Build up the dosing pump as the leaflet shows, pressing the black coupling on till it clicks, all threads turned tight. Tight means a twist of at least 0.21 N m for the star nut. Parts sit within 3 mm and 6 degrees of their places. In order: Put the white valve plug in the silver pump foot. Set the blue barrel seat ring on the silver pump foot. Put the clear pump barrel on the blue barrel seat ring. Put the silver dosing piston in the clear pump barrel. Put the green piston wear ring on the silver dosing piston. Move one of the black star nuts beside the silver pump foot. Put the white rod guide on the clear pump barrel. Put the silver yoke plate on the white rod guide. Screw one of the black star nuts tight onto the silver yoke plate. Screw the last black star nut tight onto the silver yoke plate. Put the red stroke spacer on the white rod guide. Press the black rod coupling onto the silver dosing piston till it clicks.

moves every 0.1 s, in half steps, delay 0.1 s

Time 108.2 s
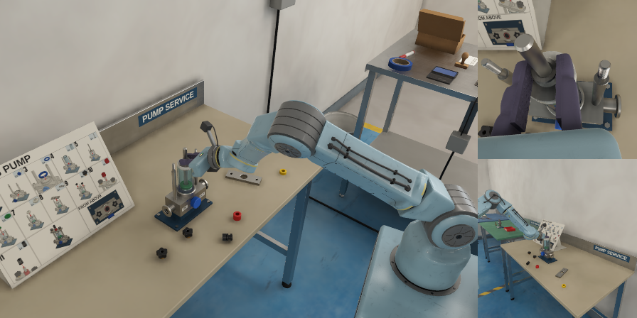C536 R467690507416535541544500590022e533615433

R500504500
hold
hold
R501500502500500500510
R503500501
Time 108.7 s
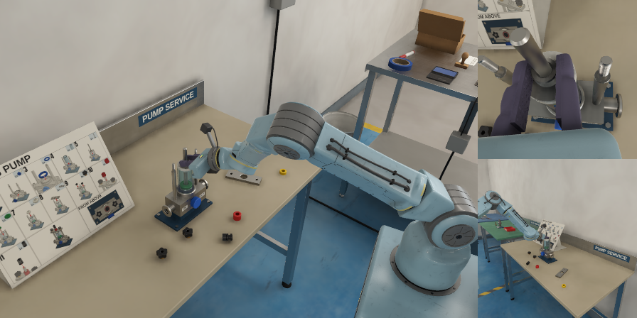C536 R467691507416535541544500590022e532616433

R506496500
R514494497
R530494490499500498500
R545496488498500496500
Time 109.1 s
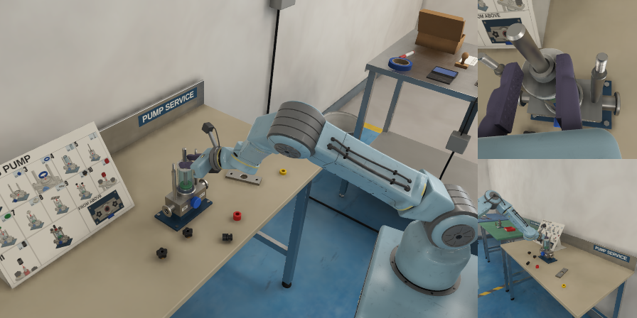C536 R469690507416535541544500590032e533615433

R551506498495498489500
R549520514492498481500
R547536535489498474500
R541544546485496469500
